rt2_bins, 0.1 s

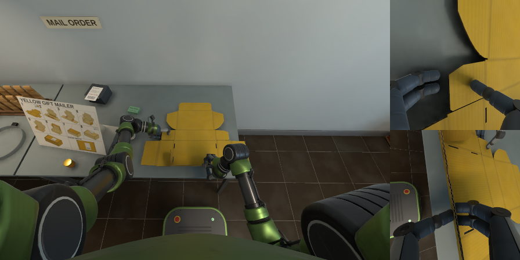R 368 -55 108, 39 42 -82, 92 -9 39, 0, tips 0 -8 127, 12 6 128, -12 6 128. L 583 182 20, 12 -47 -87, -6 -88 47, 48, tips 0 33 130, 12 -32 131, -12 -32 130. Base. Head 0 60. Camera 100 1 924, 50 0 -87, 0 -100 0

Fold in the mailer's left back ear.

0 127 128 124 128 128 128 255 128 128 128 128 128 128 128 128 128 128 120 129 128 128 128 158 128 128 128 128 128 128 128 128 128 128 128 128 128 128
